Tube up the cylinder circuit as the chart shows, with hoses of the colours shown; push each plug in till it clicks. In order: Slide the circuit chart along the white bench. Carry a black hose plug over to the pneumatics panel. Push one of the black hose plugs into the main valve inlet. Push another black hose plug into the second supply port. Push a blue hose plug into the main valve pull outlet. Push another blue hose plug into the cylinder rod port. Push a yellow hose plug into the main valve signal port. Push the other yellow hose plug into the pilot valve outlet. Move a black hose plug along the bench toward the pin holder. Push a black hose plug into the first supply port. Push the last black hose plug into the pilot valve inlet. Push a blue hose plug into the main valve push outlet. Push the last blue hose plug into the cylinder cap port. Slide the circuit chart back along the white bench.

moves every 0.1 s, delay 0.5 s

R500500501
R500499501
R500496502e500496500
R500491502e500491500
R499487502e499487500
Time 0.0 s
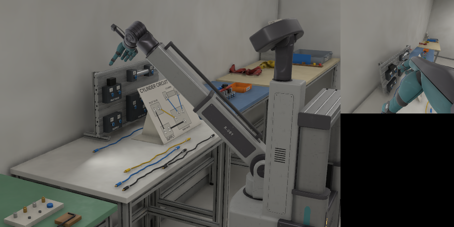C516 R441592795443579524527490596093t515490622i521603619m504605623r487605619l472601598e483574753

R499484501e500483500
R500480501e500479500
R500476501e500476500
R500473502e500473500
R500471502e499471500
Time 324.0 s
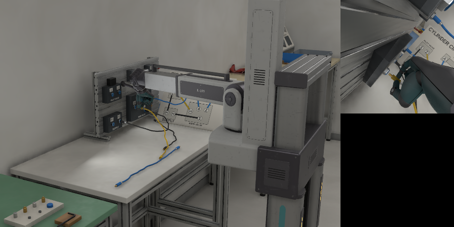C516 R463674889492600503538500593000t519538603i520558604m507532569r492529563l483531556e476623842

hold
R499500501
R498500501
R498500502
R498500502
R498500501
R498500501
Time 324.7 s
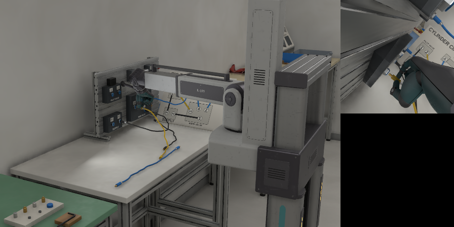C516 R463674890492600503538500593000t519538603i520558604m507532569r492529563l483531556e476623842

R498500501
R498499501
R498499501i501491495m500500501
Rt501511492i501489494
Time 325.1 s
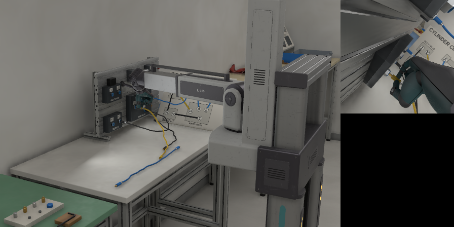C516 R463674890492600503538500593000t519538603i520558604m507532569r492529563l483531556e475623843

Rt501513490i501487492
Rt502514489i502486491
Rt502516487i502484489
Rt502518486i502483488
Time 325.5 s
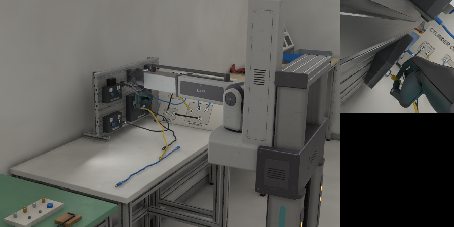C516 R462674890492600503538500593000t519538603i520558604m507532569r492529563l483531556e475623843

Ri504484489
Rt502518485
hold
hold
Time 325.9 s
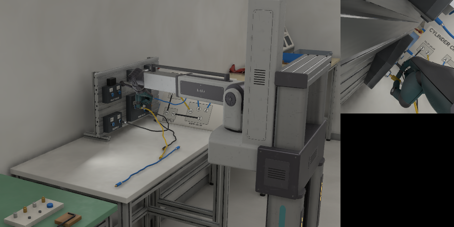C516 R462674891492600503538500593000t519538604i520557604m507532570r492529563l483531556e475623843

R498500500501502502500
R498500500502503504500
R497500500502504504500
R497500500502504504500
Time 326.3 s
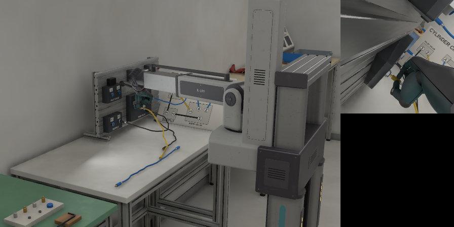C516 R462674890492600503538500593000t519538604i519557603m507532570r492529563l483531556e475623843

R497499500
R496499501501501502500
R496500502
R496500502
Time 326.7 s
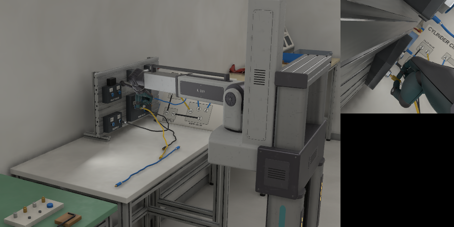C516 R462674890489599505541500591000t518538604i519557604m507532570r492529563l483531556e475623842

hold
hold
R497501501
hold
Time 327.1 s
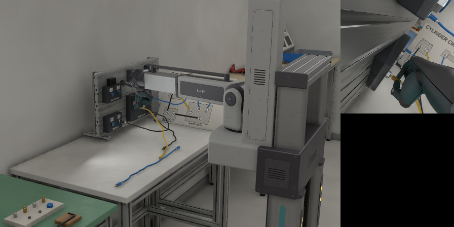C516 R461673890485599508544500590000t518538604i519557604m507532570r492529563l483531556e476623841

hold
hold
hold
R496501501t503521481i504482487
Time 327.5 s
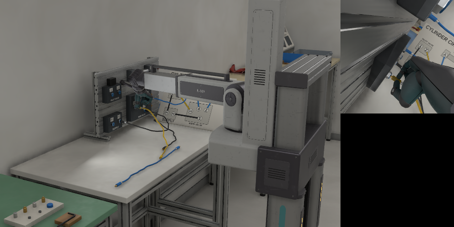C516 R461673891485599508544500590000t518538604i519557603m507532570r492529563l483531556e475623841

R494501501t503521480
R494501501
R494501502
R493501503i504481486
R492501503
R491501503
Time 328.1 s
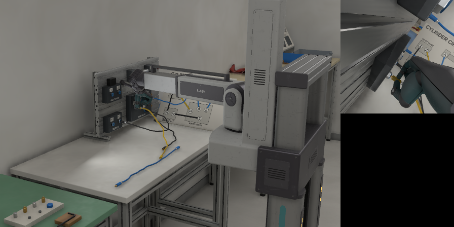C516 R460674891485599508544500590000t518538604i519557603m507532570r492529563l483531556e475623841

Rt504520483i505480482
hold
R494501501
hold
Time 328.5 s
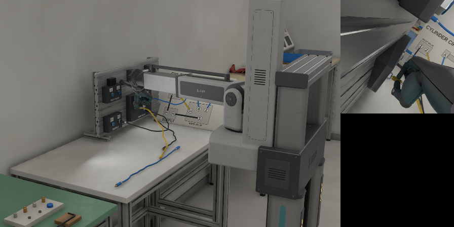C516 R460673891485599508544500590000t517538604i519557603m507532570r492529563l483531556e474623842

hold
hold
hold
hold
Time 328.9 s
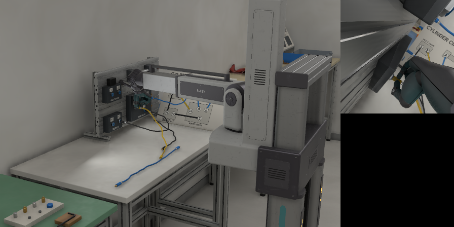C516 R459674891485599508544500590000t517538604i519557603m507532570r492529563l483531556e474623842

R498500500
R500500500
R501500499
R501500499
R501500499
Rt501519484i504482485m500500499
Ri504481485
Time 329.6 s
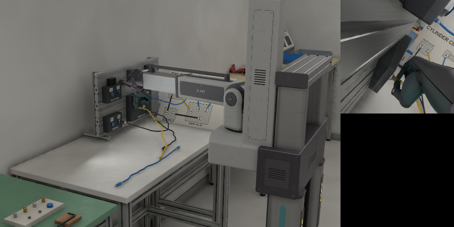C516 R459674891484598508544500590000t517538604i519557603m507532570r492529563l483531556e474623842

Rt502521483i505480484
hold
Rt501521482
hold
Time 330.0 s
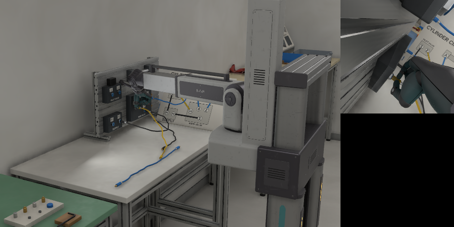C516 R459674891485599508544500590000t519538604i519556603m507532570r492529563l483531556e475623842

hold
Rt500512493i502489493l500500501
Rt501500500i500499500r500500501l500500501
Rt500499500i500501500r501500500l501500500
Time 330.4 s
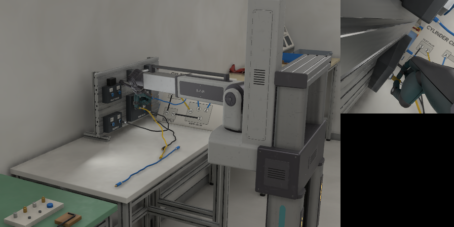C516 R459674891485599508544500590000t519538604i519556603m507532569r492529563l483531556e474623842

Ri499501500r500500499l501500500
Rt500499499r500500499
Rt500498500i500501500
Rt499495500i499505501m500500501r500500501l500500501
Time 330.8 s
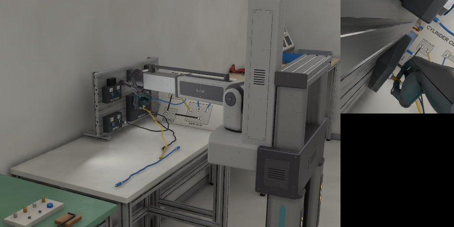C516 R460674891485599508544500590000t519538604i520557603m507532569r492529563l483531556e475623842

Rt499492500i498509501m500500503r499499505l499500505
Rt499492499i498511501m500501511r499501509l500499508
Ri499506501m500502509r499501507l499501507
Rt499498500m500502509r500501505l500501505
Rr500501503l500501503
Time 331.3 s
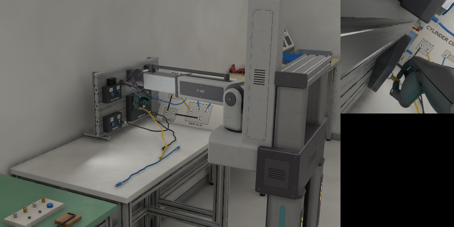C516 R460673891485599508544500590000t519536604i519558604m507532569r493529564l483531556e475623842

Rr500501503l500501503
Rm499501503r499502505l500501506
Rm499501503
Rm500501503l500501502
